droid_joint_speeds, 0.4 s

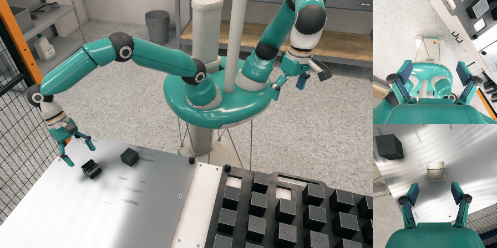R joints 87 30 64 26 78 -118, 191 -708 56, 44 18 -88, 39 -92 1, 74. L joints -45 38 65 -14 91 46, 433 -74 241, 0 0 -100, 0 -100 0, 96. Torso joints 531. Camera 856 -659 747, -63 34 -70, 48 88 -1

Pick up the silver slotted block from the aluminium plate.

[-0.01, 0.01, 0.02, 0.00, -0.02, 0.00, 0.23, 0.00, 0.00, 0.00, 0.00, 0.00, 0.00, 0.00, 0.000]
